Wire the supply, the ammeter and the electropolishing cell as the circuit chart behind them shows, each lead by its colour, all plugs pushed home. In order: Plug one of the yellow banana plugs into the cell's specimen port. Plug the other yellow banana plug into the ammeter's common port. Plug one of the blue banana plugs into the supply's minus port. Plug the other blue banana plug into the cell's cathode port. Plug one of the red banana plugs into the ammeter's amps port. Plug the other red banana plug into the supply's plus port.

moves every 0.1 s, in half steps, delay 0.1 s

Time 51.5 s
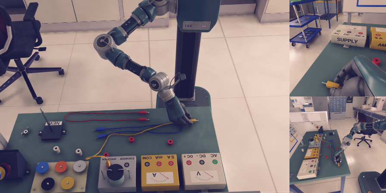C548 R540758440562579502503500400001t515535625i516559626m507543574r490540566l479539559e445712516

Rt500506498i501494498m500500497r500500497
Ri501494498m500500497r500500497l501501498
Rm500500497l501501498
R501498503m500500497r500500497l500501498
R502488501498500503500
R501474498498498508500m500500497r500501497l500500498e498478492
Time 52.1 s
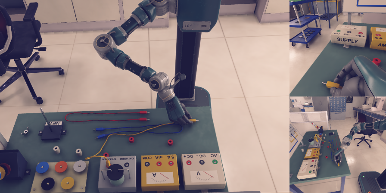C548 R540758440562579502503500400000t515536624i516559625m507544568r490540561l479540555e445712516

R500452496495496516500e499464483
R498438492493494524500e499454478
R495430485491492530500
R491428480489490533500
R487432476488488535500
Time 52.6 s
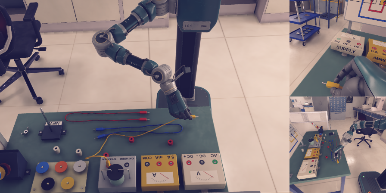C548 R538746438549587500507496400000t515536624i516559625m507544566r490541558l479540553e445703512

R484436472487488537500
R480442467489490538500
R478446463489490538500
R476450459487490537500
R474454458487490537500
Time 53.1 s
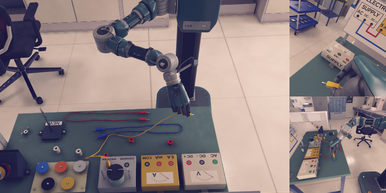C548 R532731430519598493519489402000t515536624i516559625m507544565r490541558l479540553e449691505

R472458457487490537500e518460478
R469462455487490537500
R468468452487490537500
R466474451488490535500t501508498i501493498m500501499r499501499l500501499
R466478449488490535500t501509497i501491497m500501498
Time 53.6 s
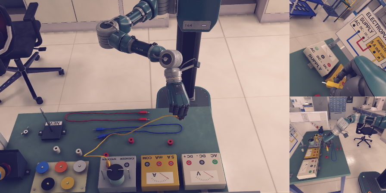C548 R523721417489598482532487406000t515536624i516559625m507544565r490541558l479540553e454681500

R463482449487490537500t502511496i502490496r500501499l500501499
R463488449487490537500t502512496i502488496r500501499e521480485
R463496449487490537500t501514495i502487495m500500499l500500499
R463502449487490537500t501515495i502486495r500501499
R462512451487490537500
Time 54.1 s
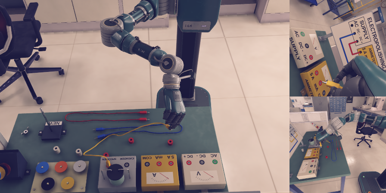C548 R512718403462587470545489411000t516536624i516558625m507545564r490543557l478542552e459677496

R463522454487490537500
R467532459488490535500
R470542465489490533500
R477548472491492527500t501510497i502490497
R483540482493494519500t500506498i501494498
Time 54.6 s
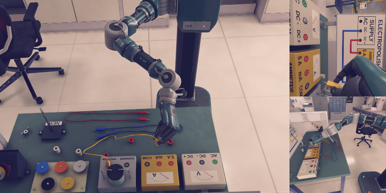C548 R502724391441568457555496417000t516537624i516558625m507545563r490543556l478542551e463680493

R491528492495496511500
R497512498m500500501r500500501l501500501
hold
hold
hold
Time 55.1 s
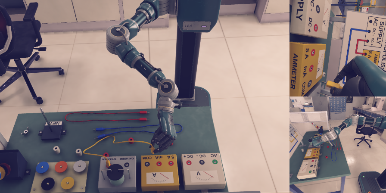C548 R499730388436561453558498418001t516536624i516559625m507545564r490543557l479542552e464684492

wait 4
R498506499498500503500
R495518497497500505500
R487534494496498507500e505516496
R484542492495498509500
R483538490495500509500
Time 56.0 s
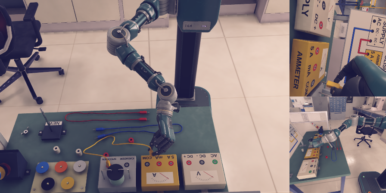C548 R497735386434558452558498419001t516536624i516559625m507545564r490543557l479542552e464685492

R485528491496500507500
R488516493
R493508496
R498500499
hold
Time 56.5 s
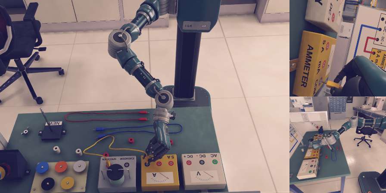C548 R493740384432554450558498419001t515536624i516559625m507545564r490543557l479542552e465689492

hold
R502500501
R502502501
R502504501
R503506502
R502510504
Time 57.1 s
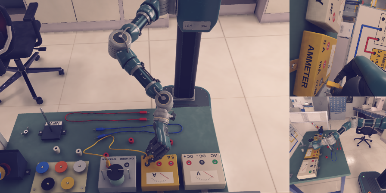C548 R493741384432554450558498419001t515536624i516559625m507545564r490543557l479542552e465690492

R502510504
hold
R502502501
Rt502506498
Rt502507498i501492498
